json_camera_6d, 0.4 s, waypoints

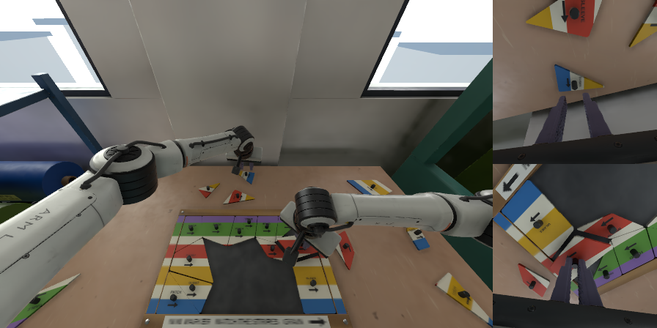R 171 235 496, 19 60 78, -68 -49 55, 11. L 2 12 740, 6 34 94, -99 -9 10, 32. Base. Head 0 42. Camera 565, 0 -74 -67
{"right": {"position": [0.171, 0.235, 0.496], "rotation": [-0.705, 0.634, -0.318, -0.682, -0.486, 0.546], "gripper": 0.011}, "left": {"position": [0.002, 0.012, 0.740], "rotation": [-0.121, 0.934, -0.335, -0.991, -0.092, 0.101], "gripper": 0.032}, "base": [0.000, 0.000, 0.000], "head": [0.001, 0.733]}

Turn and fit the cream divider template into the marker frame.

{"right": {"position": [0.171, 0.253, 0.511], "rotation": [-0.705, 0.634, -0.317, -0.682, -0.484, 0.548], "gripper": 0.000}, "left": {"position": [0.000, 0.032, 0.759], "rotation": [-0.121, 0.934, -0.335, -0.991, -0.092, 0.101], "gripper": 0.032}, "base": [0.000, 0.000, 0.000], "head": [0.001, 0.733]}
